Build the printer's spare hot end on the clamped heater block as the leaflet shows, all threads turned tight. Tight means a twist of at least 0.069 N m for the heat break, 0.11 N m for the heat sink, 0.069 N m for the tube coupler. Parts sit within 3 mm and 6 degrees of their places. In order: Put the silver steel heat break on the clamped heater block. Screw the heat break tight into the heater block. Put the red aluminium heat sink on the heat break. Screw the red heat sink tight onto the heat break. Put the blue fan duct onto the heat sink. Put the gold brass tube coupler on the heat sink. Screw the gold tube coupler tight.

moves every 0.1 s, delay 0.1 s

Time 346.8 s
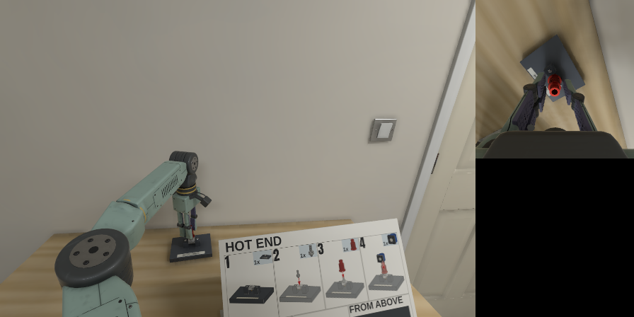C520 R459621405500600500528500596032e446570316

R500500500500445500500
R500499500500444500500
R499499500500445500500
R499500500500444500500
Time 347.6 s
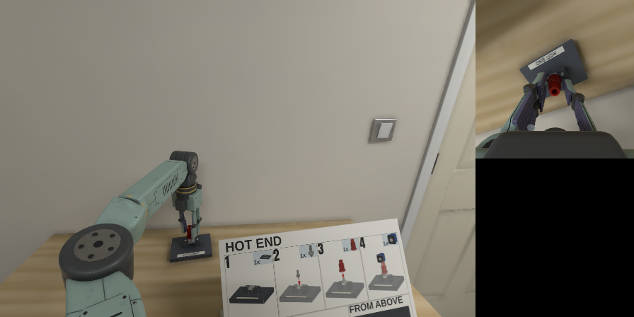C520 R459620405500600499402500521032e447567316

R500500500500444500500
R500499500500445500500
R500500499500446500500
R500500499500446500500
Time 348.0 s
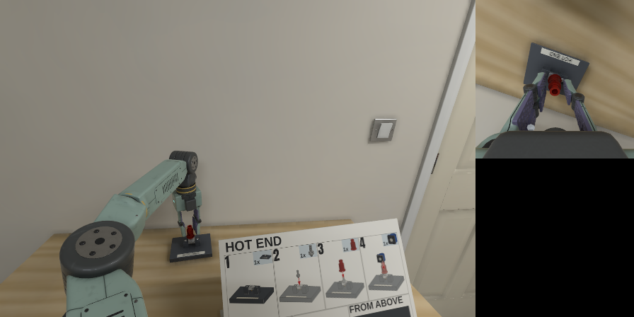C520 R459620405500600499418500442032e448566316

R500500500500445500500
R500500500500445500500
R500500500500445500500
R500500500500444500500
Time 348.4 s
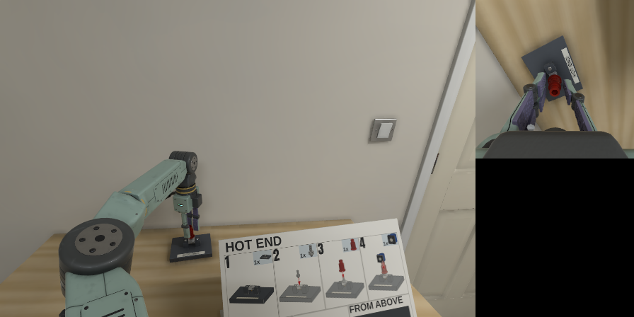C520 R459620405501600500486500401032e448564316

R500500500500444500500
R500500500500446500500
R500500500500445500500
R500500500500450500468
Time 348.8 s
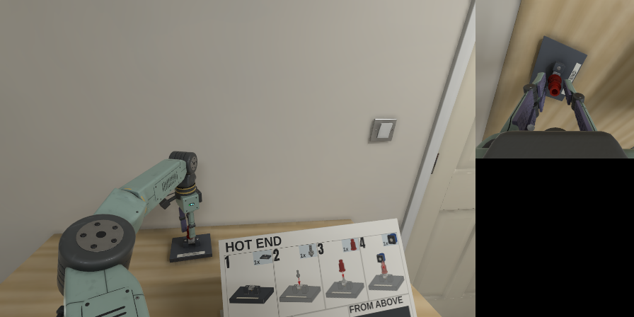C520 R459621405500600500563500422032e448562315

R501500500500469500500
R501500500500488500500
R500500500500497500500
hold
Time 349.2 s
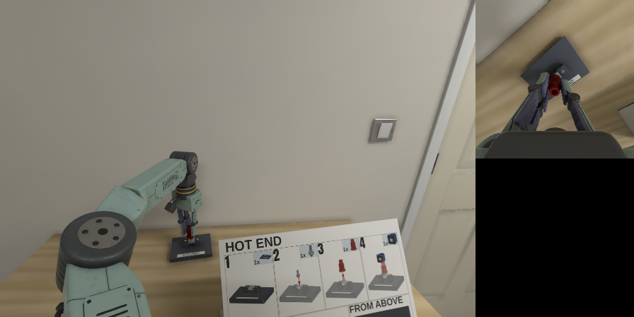C520 R459620405500600500588500452021e449561315

hold
hold
hold
R500500500500523500500
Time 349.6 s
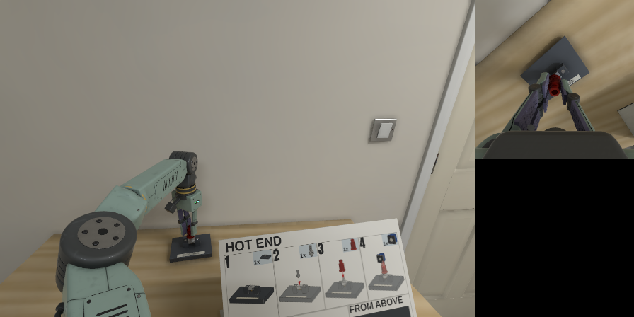C520 R459620405500600500588500452020e449561315

R500500500500547500500
R500500500500556500500
R500500500500556500500
R500500500500557500500
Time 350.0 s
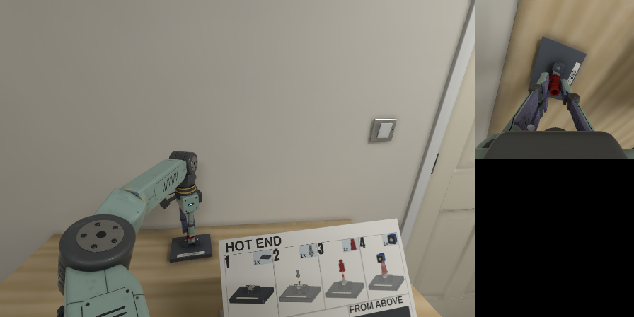C520 R459621405500600500542500409020e448562315

R500500500500557500500
R500500500500557500500
R500500500500556500500
R500500500500557500500
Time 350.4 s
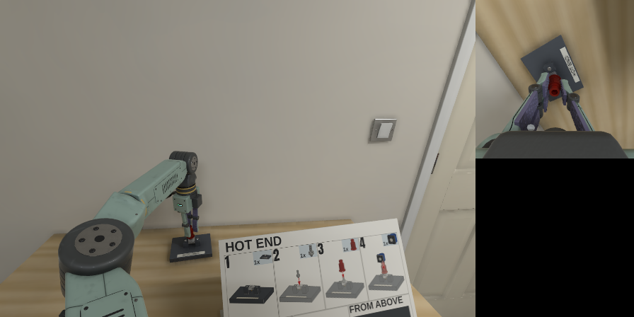C520 R459621405500600500461500408020e448564316

R500500500500557500500
R500500500500557500500
R500500500500555500500
R500500500500555500500
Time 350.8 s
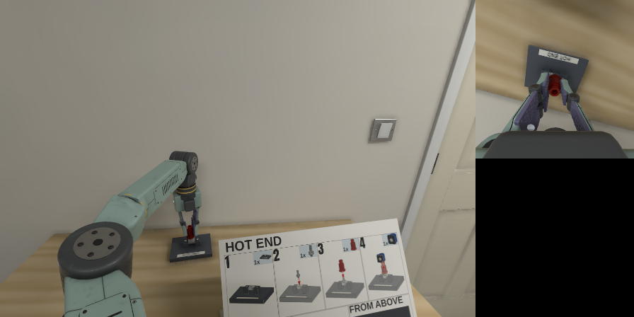C520 R459621405500600499405500468020e447566316

R500500500500556500500
R500500500500557500500
R500500500500556500500
R500500500500556500500
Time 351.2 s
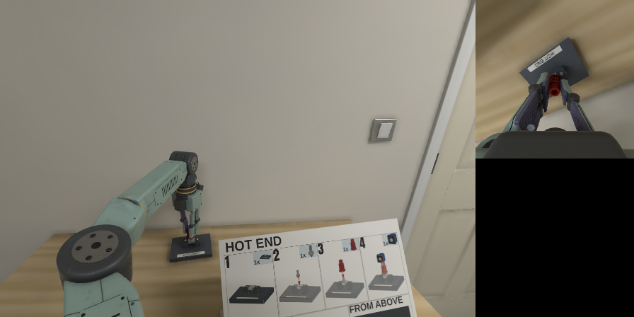C520 R459621405500600500412500548020e447568316

R500500500500557500500
R500500500500556500500
R500500500500556500500
R500500500500556500500
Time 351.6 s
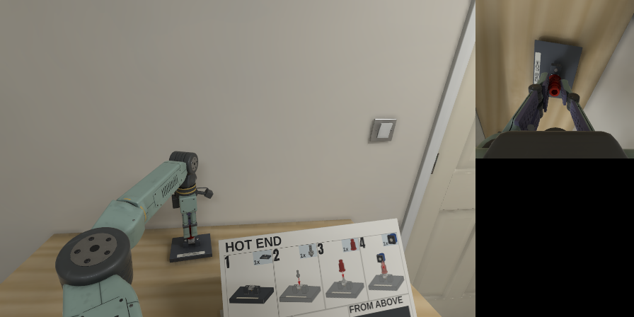C520 R459621405500600500477500597020e446569316

R500500500500557500500
R500500500500556500500
R500500500500556500500
R500500500500556500500
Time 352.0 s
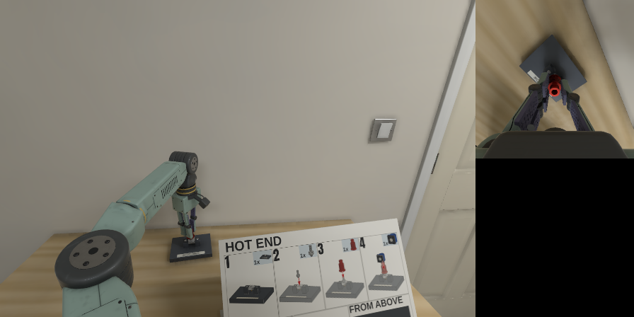C520 R459621405500600500557500582020e446570316

R500500500500555500500
R500500500500547500500
R500500500501538500500
R500500500501525500500
